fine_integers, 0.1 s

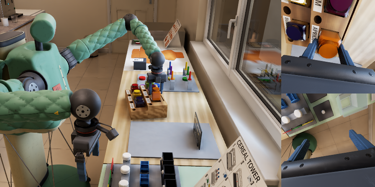R 564 -686 292, 0 0 -100, 0 -100 0, 110. L 670 196 145, 0 0 -100, 94 33 0, 56. Base. Camera 824 -1337 860, -14 89 -43, 99 17 2
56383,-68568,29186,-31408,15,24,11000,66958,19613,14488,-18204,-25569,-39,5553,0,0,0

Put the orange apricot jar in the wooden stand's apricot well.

56391,-68624,29150,-31415,19,27,11000,67059,19513,14268,-18171,-25581,-55,4353,5,1,-4
